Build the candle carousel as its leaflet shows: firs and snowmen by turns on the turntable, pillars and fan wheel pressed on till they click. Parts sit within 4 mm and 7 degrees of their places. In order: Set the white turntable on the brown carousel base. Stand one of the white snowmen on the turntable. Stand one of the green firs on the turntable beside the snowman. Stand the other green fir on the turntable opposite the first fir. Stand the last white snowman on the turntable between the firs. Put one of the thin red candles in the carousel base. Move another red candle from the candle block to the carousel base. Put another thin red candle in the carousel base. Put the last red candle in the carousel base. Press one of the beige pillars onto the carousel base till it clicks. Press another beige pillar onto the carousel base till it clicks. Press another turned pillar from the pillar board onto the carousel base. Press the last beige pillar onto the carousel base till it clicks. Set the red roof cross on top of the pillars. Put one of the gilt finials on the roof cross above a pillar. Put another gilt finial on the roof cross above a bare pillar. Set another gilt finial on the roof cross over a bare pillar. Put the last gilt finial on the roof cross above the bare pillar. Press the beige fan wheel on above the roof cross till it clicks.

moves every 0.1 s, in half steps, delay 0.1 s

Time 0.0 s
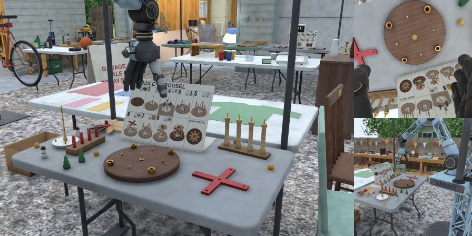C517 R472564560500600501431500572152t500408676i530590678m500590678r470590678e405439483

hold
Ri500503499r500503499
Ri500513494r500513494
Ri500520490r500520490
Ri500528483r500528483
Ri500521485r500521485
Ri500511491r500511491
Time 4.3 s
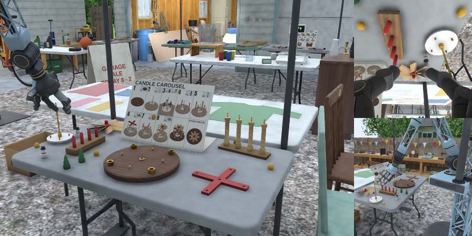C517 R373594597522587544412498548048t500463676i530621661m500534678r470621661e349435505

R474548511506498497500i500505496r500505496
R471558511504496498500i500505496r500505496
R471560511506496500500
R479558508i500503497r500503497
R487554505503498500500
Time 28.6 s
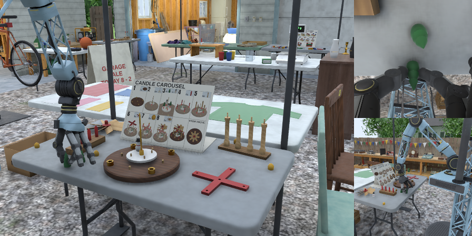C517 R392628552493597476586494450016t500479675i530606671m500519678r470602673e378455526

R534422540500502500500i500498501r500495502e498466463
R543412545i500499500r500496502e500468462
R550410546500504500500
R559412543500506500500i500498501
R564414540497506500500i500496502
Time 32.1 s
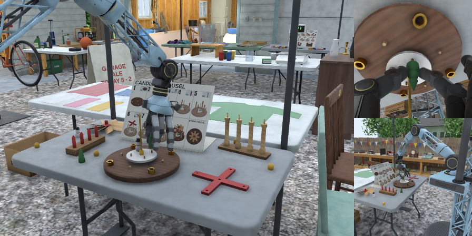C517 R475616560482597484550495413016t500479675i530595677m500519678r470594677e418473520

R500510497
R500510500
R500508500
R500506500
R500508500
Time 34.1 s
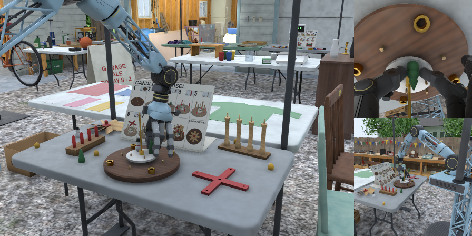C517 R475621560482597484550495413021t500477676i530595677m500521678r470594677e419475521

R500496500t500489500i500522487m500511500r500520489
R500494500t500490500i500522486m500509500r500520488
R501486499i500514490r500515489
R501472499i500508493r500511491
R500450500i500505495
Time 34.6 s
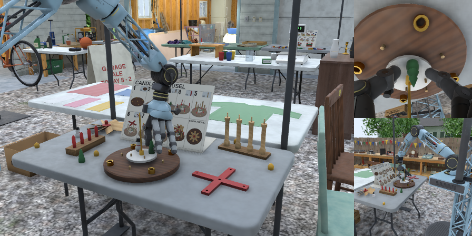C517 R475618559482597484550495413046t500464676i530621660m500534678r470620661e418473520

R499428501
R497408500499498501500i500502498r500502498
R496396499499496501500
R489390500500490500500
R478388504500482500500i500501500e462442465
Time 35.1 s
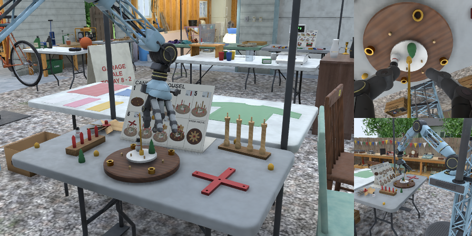C517 R474594559482597484553495415047t500464676i530624657m500534678r470624657e411461513

R461396505499468501500
R445408504499454501500
R428432505499442501500
R418456506497436500500
R415486507497432500500
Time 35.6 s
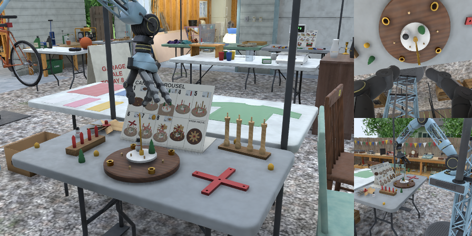C517 R459573560491597478583495445047t500464676i530625657m500534678r470624657e396446505

R414504508499432501500
R414518505499432501500
R415528504499432499500
R415540507500432500500
R415548504500434500500
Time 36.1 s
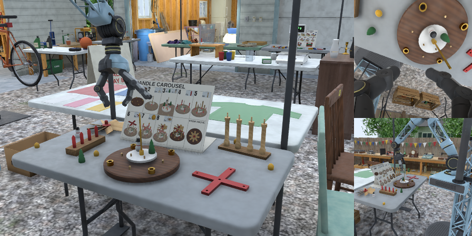C517 R439577562505597476600494499047t500464676i530625657m500534678r470624657e387440502

R415556504500434500500
R415562504500434500500
R415570504500434500500
R419578502501434501500
R422582502501438501500e489516530
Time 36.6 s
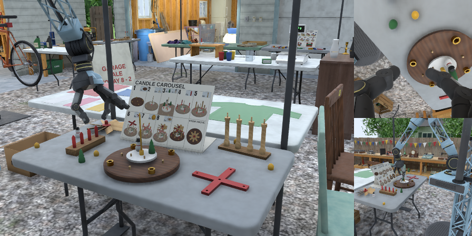C517 R417594563519597483582494556047t500464676i530625657m500534678r470624657e379439504

R428584502501444501500e488522540
R442580501503454500500e485526546
R456572501503466500500
R476554500501480501500
R489536500500492500500
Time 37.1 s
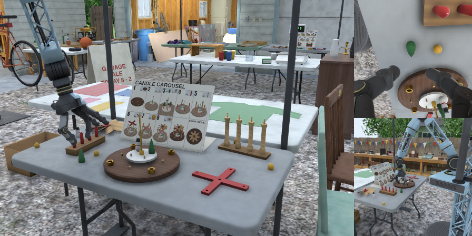C517 R402615564524597493551494586047t500464676i530625657m500534678r470624657e375446517

R497518500500498500500
hold
R501500499
hold
R500502500t500501500m500498500
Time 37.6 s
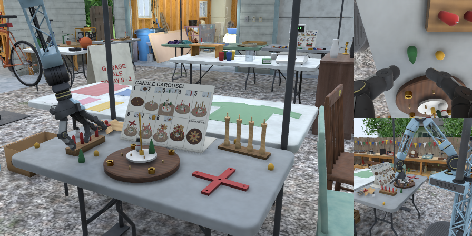C517 R401618564524597493550494587047t500464676i530625657m500534678r470624657e374447519

R499512501t500505500m500495500
R499528501t500508500m500491500
R499550501t500511500m500490500
R500562500t500512500m500489500
R500556500t500512500m500490500
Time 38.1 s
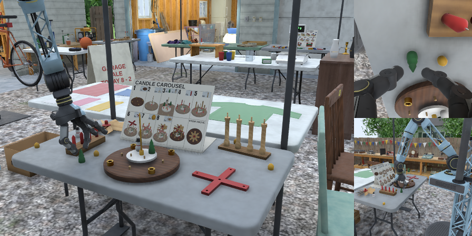C517 R401627564524597493550494586026t500474676i530625657m500523678r470624657e374454526

R500538500t500502500m500495499r500499501
R500518500503500500500t500500501m500499500r500501500
R500508500t500503499m500493498r500499501
Rt500508497i500496503m500488496r500494505
Rt500511496i500492507m500485494r500493506
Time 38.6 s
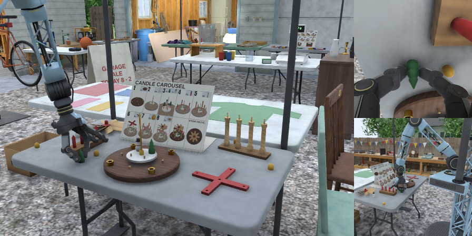C517 R401633564524597493550493586018t500477676i530625657m500519678r470624658e372457531

Rr500492506
Ri500492506r500492506
Ri500492506r500492506
Ri500492506r500492505
Ri500492505r500492505
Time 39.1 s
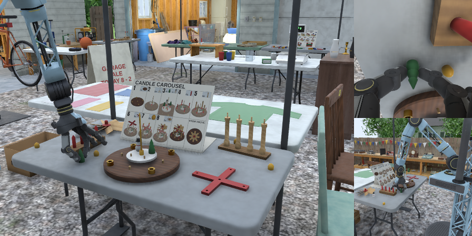C517 R401632565524597494550493586016t500478676i530612668m500518678r470611668e372457531

R500498500i500494504r500492505
R501488499r500492505
R507478498500498500500i500496502r500492504
R522466493500490500500i500497501r500493503
R539460487500482500500
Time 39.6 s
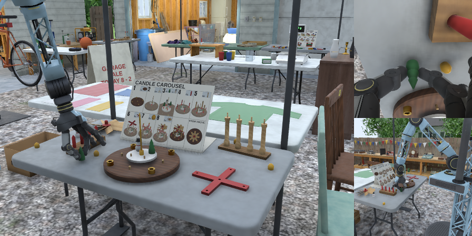C517 R403628564524597494547493588016t500478676i530603673m500518678r470598675e374454527

R560454482500474500500i500496502r500496502
R576454480499468501500i500494503
R588458478499462501500
R594462475500462500500
R592468473500460500500t500510496i500497501m500487495e553480440
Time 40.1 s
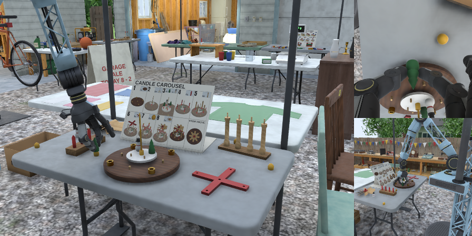C517 R423617559525597501519494598016t500478676i530597675m500518678r470594676e387446512

R591470475500462500500e543484447
R590478476500462500500e541490456
R588482478500464500500e543494458
R580492478500466500500e551502460
R571500481500470500500e558508461
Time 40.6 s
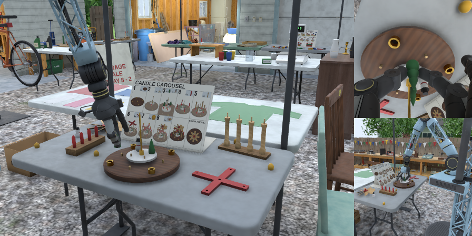C517 R446612553523597509485494599016t500479675i530595676m500518678r470594677e399444499

R550510486500478500500e548512474
R529516492501488499500e531512493
R511514497e513510504
R504508498500498500500e503504506
Re497500503
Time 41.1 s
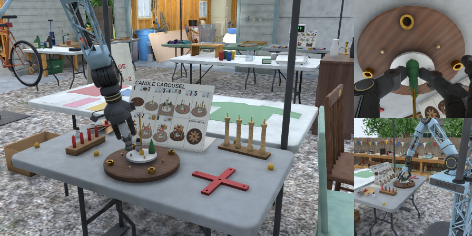C517 R453615551522597512475494597016t500479675i530595676m500518678r470594677e407446496

hold
hold
R503502500
R508508500501500499500
R508512500
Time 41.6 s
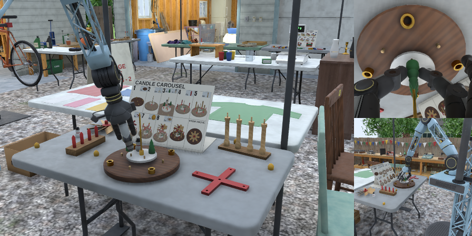C517 R454615551522597512474494596016t500479675i530595676m500518678r470594677e407447496

R503512500
R500510500
R500508500
R500506500
R500506500
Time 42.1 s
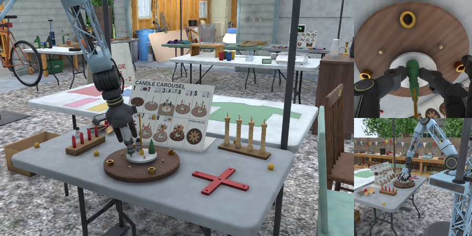C517 R455618551522597512474494596016t500479675i530595676m500518678r470594677e407448499

R500508500
R500510500
R499512499
R499512499
R500508500
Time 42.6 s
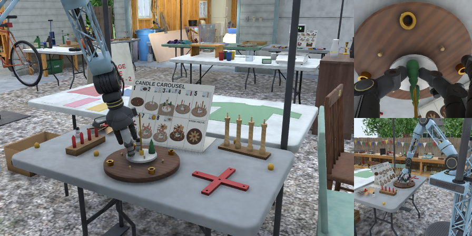C517 R454621551522597512474494596016t500479675i530595676m500518678r470594677e407450502

hold
hold
Rt500509497m500488496
R500498500t500504499m500494499
R500496500t500499500m500500501
Rm500500499
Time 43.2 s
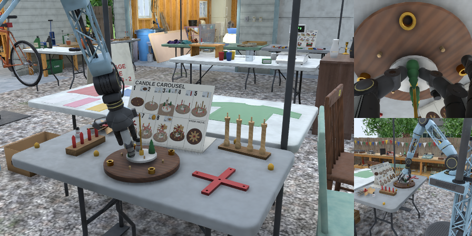C517 R454621551522597512474494596017t500478676i530595676m500518678r470594677e407450502

Rt500499500m500500499
Rt500499500m500501499
Rt500498500m500502500
Rt500494500i500505497m500506500r500506497
R500498500t500491500i500516491m500509500r500517491
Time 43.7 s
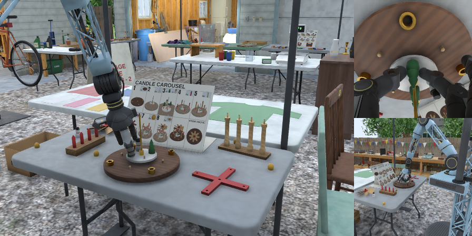C517 R454621551522597512474494596021t500476676i530595676m500521678r470594677e407450502

R500494500t500490500i500520488m500511500r500520489
R500484500i500519488r500519488
R500470500i500514490r500514490
R500448500i500509493r500509492
R497432503500498500500i500506495r500505495
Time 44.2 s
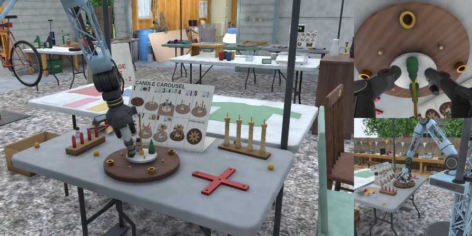C517 R454617551523597512474494596043t500466676i530618662m500532678r470619662e407448499

R478432524500488500500r500505496
R454444547499478501500r500503497
R437464569499470501500
R427480580500464500500r500505496
R423494584501462501500r500503497
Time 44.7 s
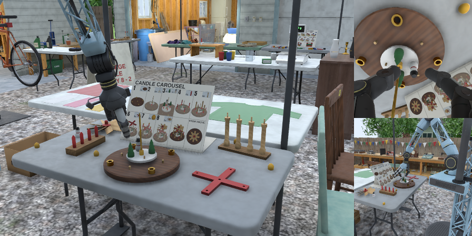C517 R444602562520597516458494591045t500465676i530624657m500533678r470619662e403441490

R422498586501462501500
R423500584501462501500r500505496
R422502583501462501500r500503497
R422504583500462500500r500506495
R424506583500462500500
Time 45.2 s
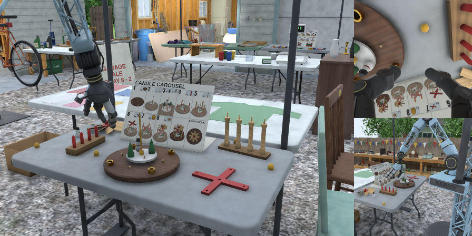C517 R424602584513597522430494571045t500465676i530624657m500533678r470619662e403446498

R423508584501460501500
R423512584500462503500
R423514584501462501500e525544544
R423516584501462501500e523548549
R423518581501462501500e518552552
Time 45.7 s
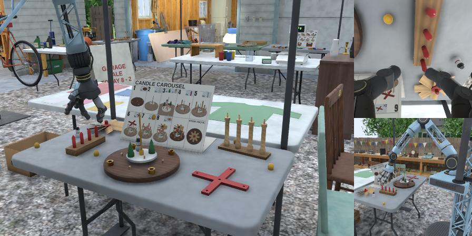C517 R403605606505597524409494542045t500465676i530624657m500533678r470624658e408456511

R423522581501462501500
R426528581501464501500
R428532578501464501500
R438536568501470501500
R451540553501476501500
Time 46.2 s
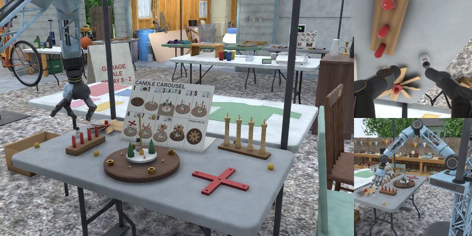C517 R385610625497597524401493513045t500465676i530624657m500533678r470624657e410469523

R469536534503484500500
R486532515
R496516504
R497506500501500501500
hold
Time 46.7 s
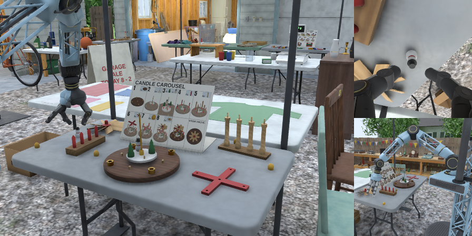C517 R378619634494597524400494500045t500465676i530624657m500533678r470624657e410479532

R501500499500500500500
Rt500502500m500499500
R500510503t500505500m500495500
R500522506t500509500m500492500
R502542504t500511500m500489500
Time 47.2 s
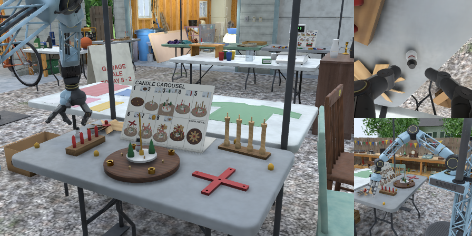C517 R378620634494597524400493500042t500467676i530624657m500532678r470624657e410480532

R501550501t500512500m500489500
R500546500t500508500
R499532501t500504499i500499501m500495499r500499500
R501516499t500506498i500494505m500491497r500496503
Rt500508496i500493506m500486494r500493506
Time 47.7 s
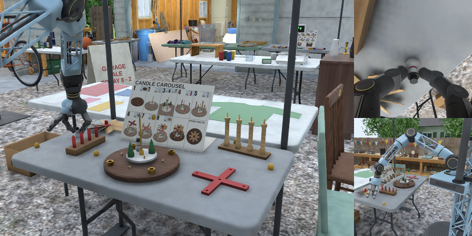C517 R378631635494597524400493500018t500479676i530624658m500520678r470622659e409486537

Rt500506498i500492506m500489496r500493506
R500500500t500504499i500492506m500493498r500494504
Rt500503499i500492506m500495498r500496503
Ri500492505
Ri500492505m500494498r500498501
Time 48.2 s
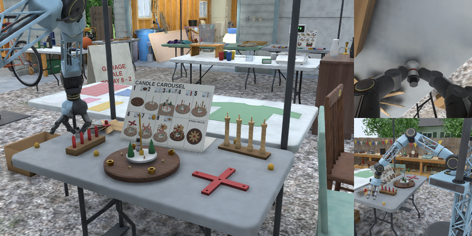C517 R378631634494597524400493500016t500479675i530612667m500519677r470612668e409486537

Ri500493504r500500499
hold
R500498500i500497502r500497502
R500488494r500493504
R501476487
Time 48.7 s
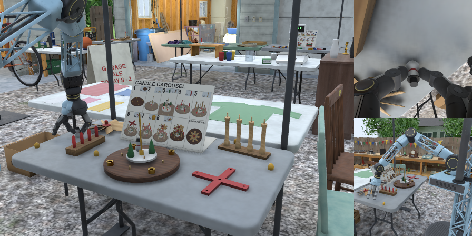C517 R378631634494597524400493500016t500479675i530603672m500519677r470609669e409486536

R505458474
R511446461500498500500e518456457
R522434447t500504499i500499500r500499501
R531430434499498501500t500505499i500497501m500492498r500497502
R541430426499496501500t500506498i500495502m500490497r500494503
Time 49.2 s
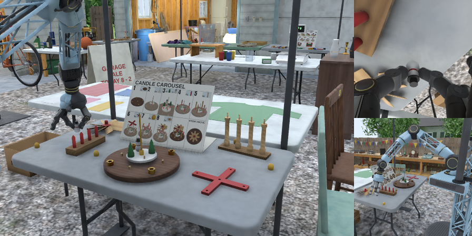C517 R381618625494597525400494499016t500479675i530602673m500519677r470603672e413473524

R548436424t500507498i500495502m500489497
R552440423497496500500t500508497i500496502m500488495r500495502
R556444421497496500500t500509497i500497502m500486495
R560450419499494501500r500497501
R564454421499494501500
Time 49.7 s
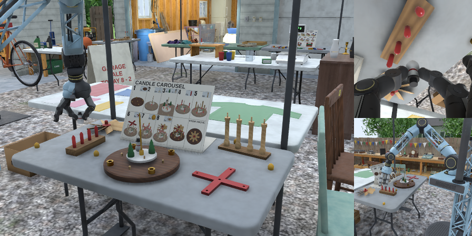C517 R394602605493597524400494496015t500480675i530596676m500518677r470596675e421459500

R566458422
R566458422499496501500
R569462422499494501500e535484402
R573466420500494500500e534490401
R573472423499494501500
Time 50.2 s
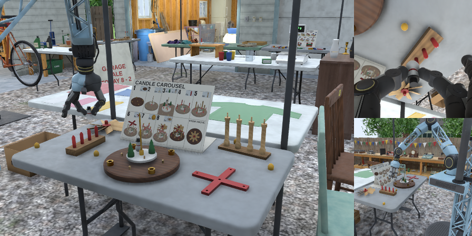C517 R411591584492597524401494491015t500480675i530595676m500518677r470595676e428452475

R573474423499494501500
R576476423497494500500
R579480423499494499500
R579484426500494500500
R582490426499494501500
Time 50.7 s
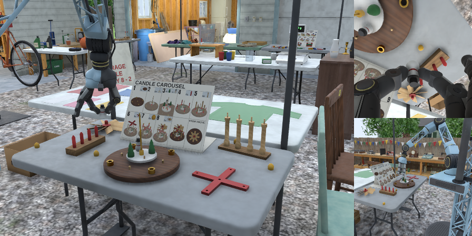C517 R431585564491597523401494486015t500480675i530595676m500518677r470595676e434452451

R583494427499494501500
R583500430500492500500
R585512431500492500500
R585522437500494500500
R585540448499494499500
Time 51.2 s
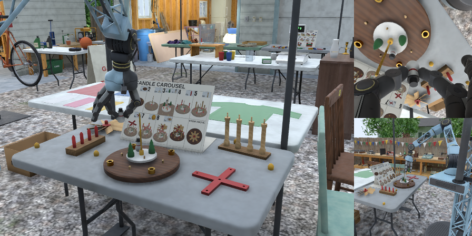C517 R453585545489597523402493479015t500480675i530595676m500518677r470595676e440459432

R579556461499494499500
R563578482499494499500e551564498
R544588502
R519586520499498499500
R506572529
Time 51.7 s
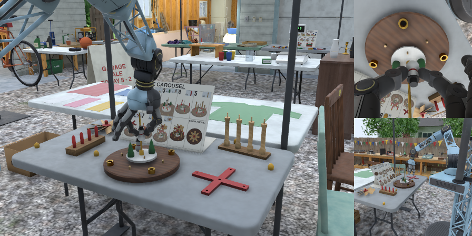C517 R468601539487597522404493475015t500480675i530595676m500518677r470595676e451472430

R498552526
R497532519
R496514510501500499500
Rt500508497i500499500m500489496
Rt500505499m500493498
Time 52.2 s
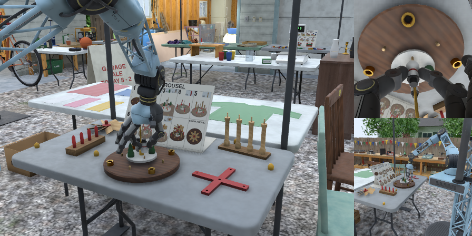C517 R469613544488597521404493474015t500480675i530595676m500518677r470595676e456479438

Rt500504499i500502499m500495499r500503499
R500502500i500505498m500494498r500505498
R499508499i500506497r500505498
R499516499499500499500i500505498r500504498
R499516499
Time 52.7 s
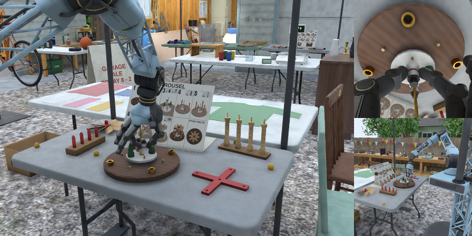C517 R469614544488597522404494474016t500480676i530598675m500519678r470599674e456479438

R500512500
R500510500
R500508500i500501499r500502499
R499510501
R499510499
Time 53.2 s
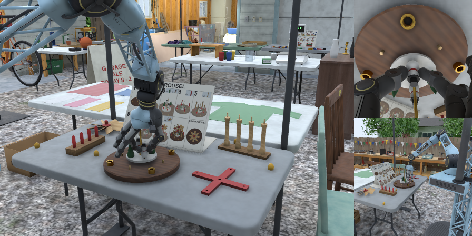C517 R469617544488597521404494474016t500480676i530602673m500519678r470601673e457480440

R500512500
R500510500
R500506500
R500502500
hold
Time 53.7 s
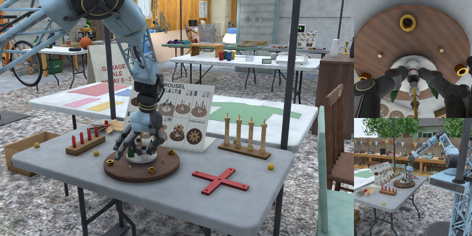C517 R469620544488597521404494474016t500480676i530603672m500519678r470602672e457482440

hold
Rt500502499m500497499
R500498500t500499500m500500501
Rm500501500
R500498500t500499500
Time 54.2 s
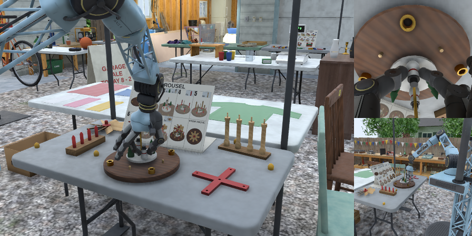C517 R469620544488597521404494474018t500479676i530603672m500520679r470602672e457481440

Rt500499500m500501499
Rt500498500
Rt500495500i500501499m500505500r500501499
R500498500t500492500i500511493m500508500r500511493
Rt500490500i500515490m500509500r500516489
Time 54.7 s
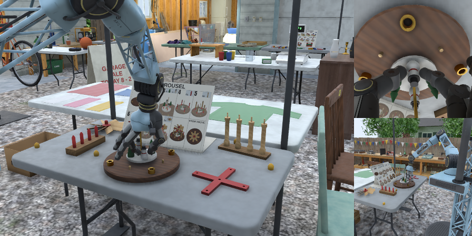C517 R469619544488597521404494474027t500474676i530605671m500525678r470605671e457481440

R500494500i500514491r500517489
R500486500i500511492r500512492
R497472500i500508494r500506495
R497452500r500503497
R500432497i500503497
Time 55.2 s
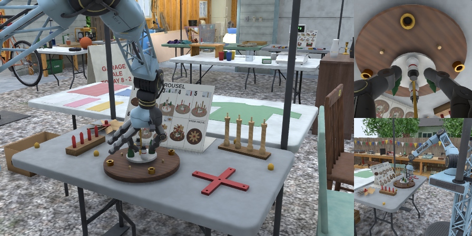C517 R468614544488597521404494474041t500467676i530624658m500531678r470623658e455478439

R501416482i500501499e469456460
R490408466497502500500i500501499e460448452
R463410472496504499500i500503497
R437422491494506500500
R414444514492508500500
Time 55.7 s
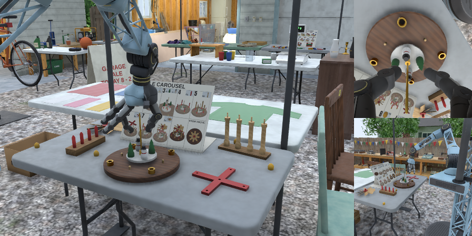C517 R462591539490598519403495477041t500467676i530622659m500531678r470624657e443463431

R405466530492510500500
R399484543492510500500i500504496
R397496550492508500500
R400506552492508500500
R402512554492508500500
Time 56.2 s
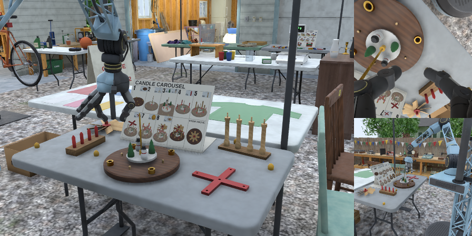C517 R439587548492599513401494485041t500467676i530622659m500531678r470624657e433452444

R405516557492508500500
R406522558492508500500
R411526559492508500500e487510591
R412528561493508502500
R415534560494508500500
